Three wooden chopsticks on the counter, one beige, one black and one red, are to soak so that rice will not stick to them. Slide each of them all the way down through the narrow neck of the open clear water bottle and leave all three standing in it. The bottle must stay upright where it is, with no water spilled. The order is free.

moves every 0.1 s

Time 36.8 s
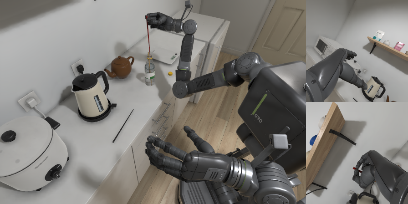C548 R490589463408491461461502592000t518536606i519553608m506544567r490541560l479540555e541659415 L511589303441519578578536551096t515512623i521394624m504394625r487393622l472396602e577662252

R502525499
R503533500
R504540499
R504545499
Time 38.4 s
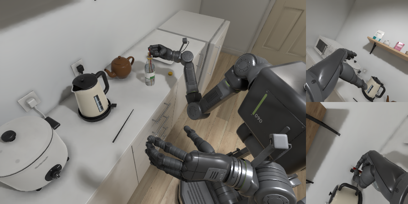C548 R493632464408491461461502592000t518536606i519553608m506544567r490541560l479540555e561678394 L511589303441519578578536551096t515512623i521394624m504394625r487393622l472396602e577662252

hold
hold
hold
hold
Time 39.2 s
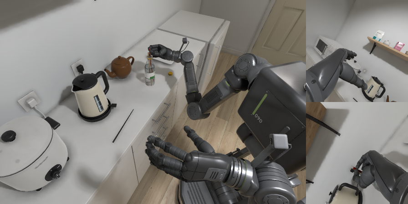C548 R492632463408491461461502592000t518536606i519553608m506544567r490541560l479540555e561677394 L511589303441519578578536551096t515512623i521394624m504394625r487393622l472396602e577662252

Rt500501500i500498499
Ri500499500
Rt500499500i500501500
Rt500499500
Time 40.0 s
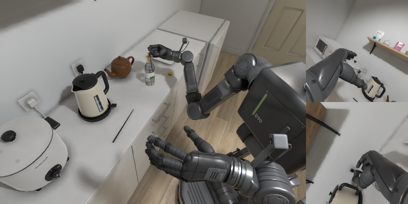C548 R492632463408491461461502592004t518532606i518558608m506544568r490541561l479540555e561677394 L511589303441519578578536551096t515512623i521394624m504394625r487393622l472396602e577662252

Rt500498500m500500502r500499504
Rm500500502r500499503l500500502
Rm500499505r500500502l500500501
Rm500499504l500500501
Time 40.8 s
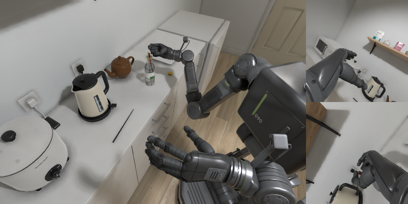C548 R494630464408491461461502592009t518530606i518564607m506543574r490540566l478539559e561677395 L511589303441519578578536551096t515512623i521394624m504394625r487393622l472396602e577662252

R516482506
R520481507
R522480508
R517485505
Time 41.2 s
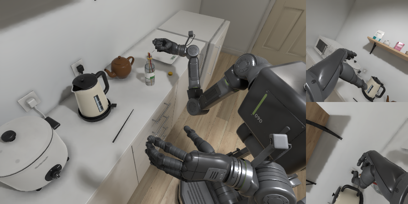C548 R501623467408491461461502592008t518530606i518564607m506543574r490540566l478539559e561677402 L511589303441519578578536551096t515512623i521394624m504394625r487393622l472396602e577662252

hold
hold
R500499499
hold
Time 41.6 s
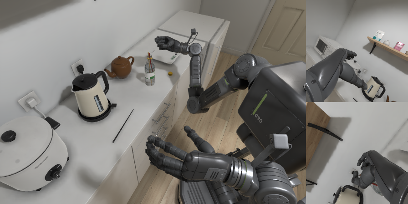C548 R503622468408491461461502592008t518530606i518564607m506543574r490540566l478539559e562677404 L511589303441519578578536551096t515512623i521394624m504394625r487393622l472396602e577662252

R499501493501499499500e498500496
R496503481504498497500
R491506467507496494500
R488509456509495492500
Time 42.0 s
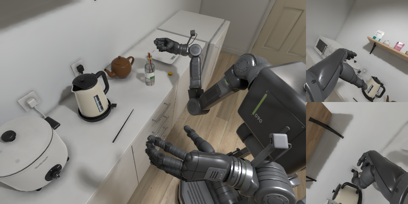C548 R501623462409496459459499591008t518530606i518564607m506543574r490540566l478539559e562678400 L511589303441519578578536551096t515512623i521394624m504394625r487393622l472396602e577662252

R486512450510495490500
R485513445511494490500
R484513443511493489500
R484513443511493489500e509503473
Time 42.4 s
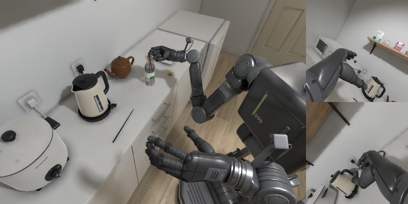C548 R496629442413514453451493587008t518530606i518564607m506543574r490540566l478539559e567681391 L511589303440519578578536551096t515512623i521394624m504394625r487393622l472396602e577662252

R484512444511494489500e514504480
R484512443511494489500e525508494
R485513444511494489500e532511511
R485513443511493489500e529509521
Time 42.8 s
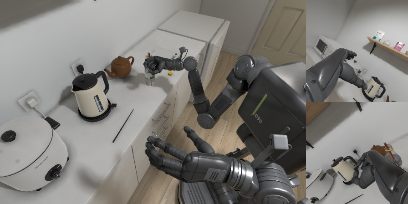C548 R490635420420533450444489582008t518530606i518564607m506543574r490540566l478539559e575683387 L511589303441518578578536551096t515512623i521394624m504394625r487393622l472396602e577662252

R484513443512493489500e521505528
R483514444512493489500e510501533
R481516445512493489500e499497537
R479519446512492488500e487493538
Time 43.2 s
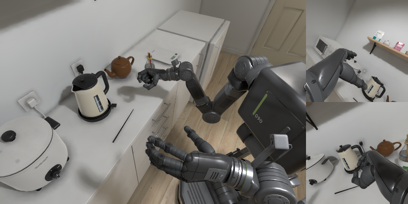C548 R484641399431552450435485574008t518530606i518564607m506543574r490540566l478539559e580684398 L511589303440518578578536551096t515512623i521394624m504394625r487393622l472396602e577662252

R477522450513492487500e477490525
R476524455514492486500
R475526460514492486500
R475527465514492486500
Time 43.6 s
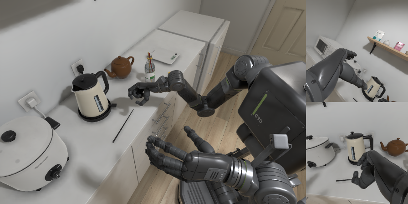C548 R476651382446571455425485565008t518530606i518564607m506543574r490540566l478539559e570680404 L511589303440519578578536551096t515512623i521394624m504394625r487393622l472396602e577662252

R474528470514492486500
R474529473514492486500
R474530475514492487500
R474530474514491487500
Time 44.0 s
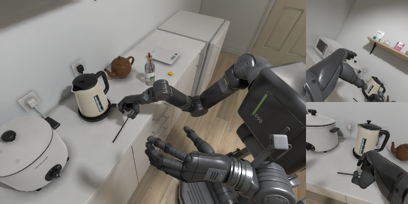C548 R466664371465587465417488554008t518530606i518564607m506543574r490540566l478539559e559676400 L510589303440519578578536551096t515512623i521394624m504394625r487393622l472396602e577662252

R474530474514492487500
R474530475514492487500
R475528476513493487500
R478525479511493489500e472479490
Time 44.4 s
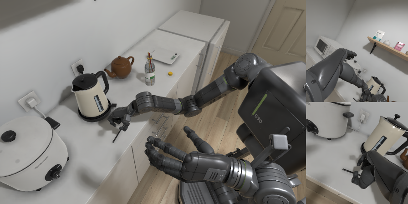C548 R457676362485597479410495543008t518530606i518564607m506543574r490540566l478539559e548669395 L510589303440519578578536551096t515512623i521394624m504394625r487393622l472396602e577662252

R483520482509495491500e477481492
R487515488507496494500
R492508492504498496500
R497503496
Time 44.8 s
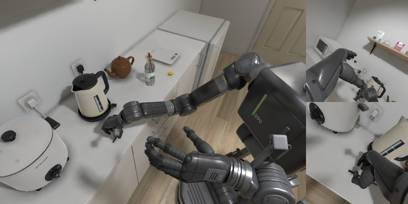C548 R451683357495599489407500537008t518530606i518564607m506543574r490540566l478539559e541663391 L510589303440519578578536551096t515512623i521394624m504394625r487393622l472396602e577662252

hold
hold
hold
hold
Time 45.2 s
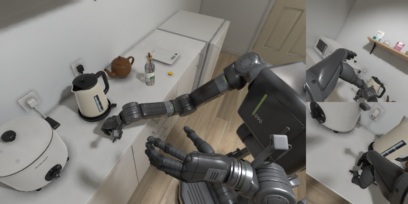C548 R451683357496599489407500537008t518530606i518564607m506543574r490540566l478539559e540663391 L510589303441518578578536551096t515512623i521394624m504394625r487393622l472396602e577662252

hold
hold
hold
hold
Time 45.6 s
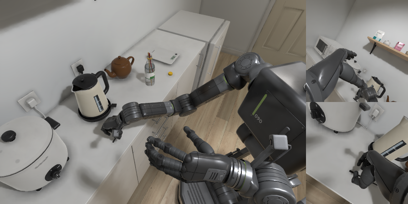C548 R451683357496599489407500537008t518530606i518564607m506543574r490540566l478539559e540663391 L510589303441519578578536551096t515512623i521394624m504394625r487393622l472396602e577662252

R501499501
hold
hold
hold
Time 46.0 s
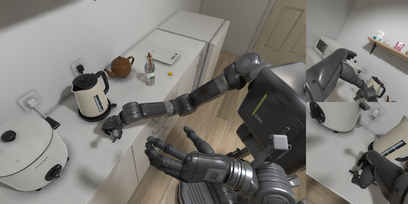C548 R451683357496599489407500537008t518530606i518564607m506543574r490540566l478539559e540663391 L510589303441519578578536551096t515512623i521394624m504394625r487393622l472396602e577662252

R501506500
R502513500500499501500
R502517500
R502516500
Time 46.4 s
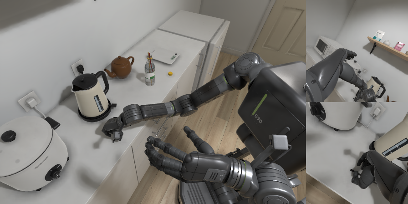C548 R451687357495599489407500537008t518530606i518564607m506543574r490540566l478539559e542665392 L510589303441519578578536551096t515512623i521394624m504394625r487393622l472396602e577662252

R501514500
R502512499
R501510500
R501508500
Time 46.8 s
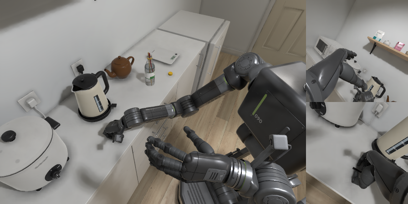C548 R452693357495599489407500537008t518530606i518564607m506543574r490540566l478539559e544666392 L510589303441519578578536551096t515512623i521394624m504394625r487393622l472396602e577662252

R501504500
hold
hold
hold
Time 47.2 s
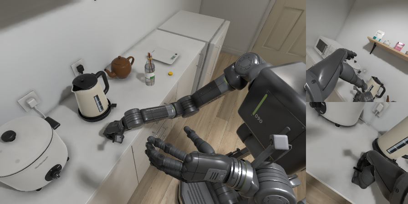C548 R452693357495599489407499537008t517530606i518564607m506543574r490540566l478539559e544666392 L511589303441518578578536551096t515512623i521394624m504394625r487393622l472396602e577662252

Rt500504501i500496501
hold
Ri500495500
Rt500503500i500495500
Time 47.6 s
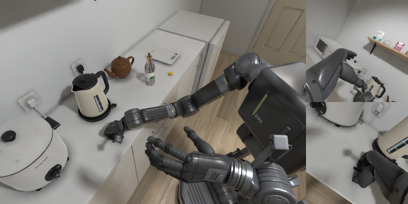C548 R452693357495599489407499537003t517533606i518561608m506543574r490540566l478539559e544666392 L511589303441518578578536551096t515512623i521394624m504394625r487393622l472396602e577662252

R501502501i501495500
Ri501495500
Rt500502500i500495500
Rt500502500i500495500
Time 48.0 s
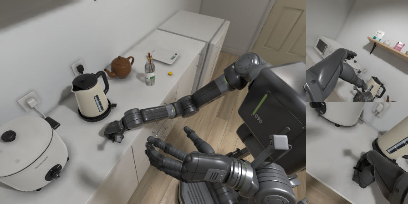C548 R452693357495599489407499537000t517536606i519555608m506543574r490540566l478539559e544666392 L510589303441518578578536551096t515512623i521394624m504394625r487393622l472396602e577662252

Rt500498500i499500500
Rt500501499i500498499m500500499r500500499l501500499
Rt501502498i501497498m500500497r500500497l501500497
hold
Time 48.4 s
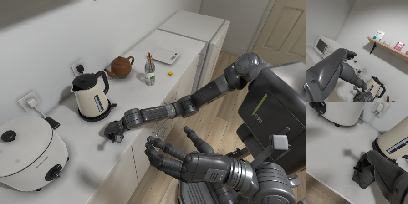C548 R451693357495599489407499537000t518536605i519554607m506543573r490540564l479539558e544666392 L510589303441518578578536551096t515512623i521394624m504394625r487393622l472396602e577662252

Rt500503499m500500497r500500497l501500497
Rm500500497r500500497l500500498
R501498500m500500497l500500498
R501494500498500500500m500500497r500500497l500501498
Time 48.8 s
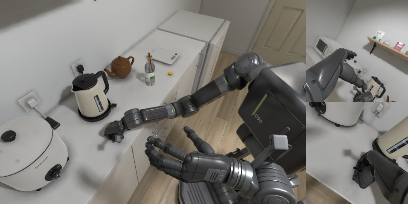C548 R452694357495599489407499537000t518536605i519553607m506543569r490540561l479539555e544666392 L510589303441518578578536551096t515512623i521394624m504394625r487393622l472396602e577662252

R501489500496500501500
R502485501495500502500i500497499m500500497r500501498l500501498
R502482502493500503500
R502479502491500504500
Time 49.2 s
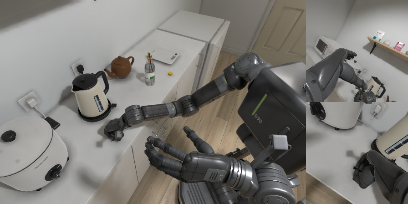C548 R452689357493598483407500537000t517536605i519553608m506543566r490541558l479540553e544667393 L510589303441518578578536551096t515512623i521394624m504394625r487393622l472396602e577662252

R502474504487500506500t501503499i501496498m500501499r499501499l500501499
R503469505484500506500
R504465508483500507500
R505464510482500507500
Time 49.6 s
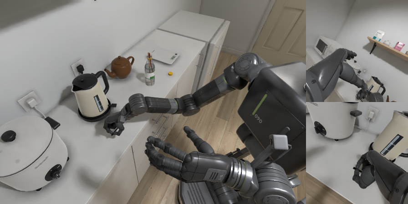C548 R452678358485592464407500537000t518536606i520553608m506544565r490542557l478541552e547669396 L510589303441518578578536551096t515512623i521394624m504394625r487393622l472396602e577662252

R506466513482500507500
R507465515481499508500e510505515
R508466516482499508500
R509467518482500508500
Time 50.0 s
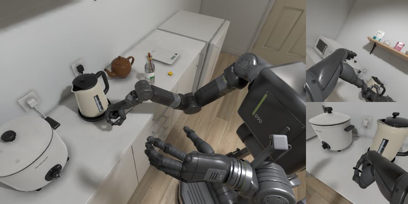C548 R454665363477579443407499536000t518536606i520553608m506544565r490542557l478541552e551671401 L510589303441519578578536551096t515512623i521394624m504394625r487393622l472396602e577662252

R509468519481500507500
R510468522481500507500
R510469523482500507500
R511470525482500507500
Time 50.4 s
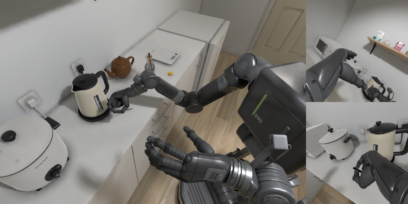C548 R457652370471561426407500537000t518536606i520553608m506544565r490542557l478541552e555673405 L510589303441519578578536551096t515512623i521394624m504394625r487393622l472396602e577662252

R510474522484500507500
R509479518487500505500
R506486511492499504500
R503493505496499502500
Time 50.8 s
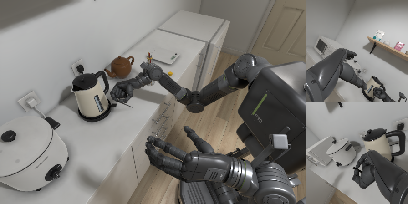C548 R460644377467545417407500537000t518536606i520553608m506544565r490542557l478541552e558674407 L510589303441519578578536551096t515512623i521394624m504394625r487393622l472396602e577662252

hold
hold
hold
hold
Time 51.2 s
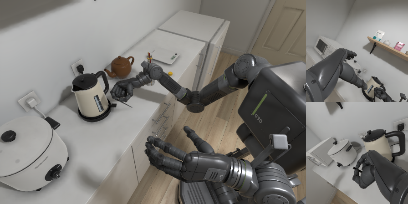C548 R460643378467543416407499536000t518536606i520553608m506544565r490542557l478541552e558674407 L510589303441519578578536551096t515512623i521394624m504394625r487393622l472396602e577662252

hold
hold
hold
hold
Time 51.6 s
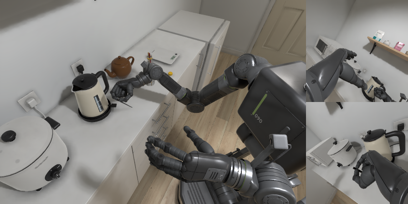C548 R460643378467544416407499536000t518536606i520553608m506544565r490542557l478541552e558674407 L510589303441519578578536551096t515512623i521394624m504394625r487393622l472396602e577662252

R501499499
hold
hold
R502486501499502500500
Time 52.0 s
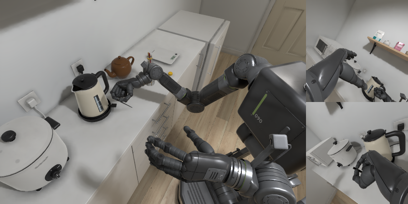C548 R460643378467544416407499536000t518536606i520553608m506544565r490542557l478541552e558674407 L510589303441519578578536551096t515512623i521394624m504394625r487393622l472396602e577662252

R504473504498503500500
R505457506497505501500
R505450508496506501500
R505443509496507502500
